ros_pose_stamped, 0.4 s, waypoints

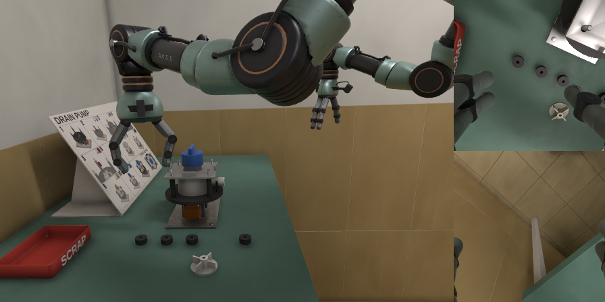R 494 -283 175, 0 0 -100, 0 100 0, 126, tips 0 -75 146, 12 74 147, -12 74 147. L 533 404 176, 1 1 -100, -44 -90 -1, 67, tips 0 43 145, 12 -42 146, -12 -42 146. Base. Camera -32 699 349, 71 -66 -24, -69 -72 -3
right_pose: {position: {x: 0.4942, y: -0.2835, z: 0.1750}, orientation: {x: 0.000, y: -1.000, z: 0.000, w: 0.001}}
right_gripper: {position: 0.1261}
right_thumb: {thumb_x: 0.0000, thumb_y: -0.0749, thumb_z: 0.1456}
right_index: {index_x: 0.0115, index_y: 0.0736, index_z: 0.1467}
right_middle: {middle_x: -0.0115, middle_y: 0.0736, middle_z: 0.1467}
left_pose: {position: {x: 0.5331, y: 0.4042, z: 0.1759}, orientation: {x: -0.975, y: 0.224, z: -0.003, w: 0.005}}
left_gripper: {position: 0.0674}
left_thumb: {thumb_x: 0.0000, thumb_y: 0.0429, thumb_z: 0.1453}
left_index: {index_x: 0.0115, index_y: -0.0417, index_z: 0.1461}
left_middle: {middle_x: -0.0115, middle_y: -0.0415, middle_z: 0.1462}
base: {forward: 0.0000, left: 0.0000, turn_left: 0.000}

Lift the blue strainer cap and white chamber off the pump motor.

right_pose: {position: {x: 0.4943, y: -0.2848, z: 0.1746}, orientation: {x: 0.000, y: -1.000, z: 0.000, w: 0.001}}
left_pose: {position: {x: 0.5571, y: 0.2744, z: 0.1987}, orientation: {x: -0.919, y: 0.393, z: -0.001, w: 0.005}}
left_gripper: {position: 0.0680}
left_thumb: {thumb_x: 0.0000, thumb_y: 0.0432, thumb_z: 0.1453}
left_index: {index_x: 0.0115, index_y: -0.0420, index_z: 0.1462}
left_middle: {middle_x: -0.0115, middle_y: -0.0419, middle_z: 0.1462}
base: {forward: -0.0001, left: 0.0000, turn_left: 0.000}
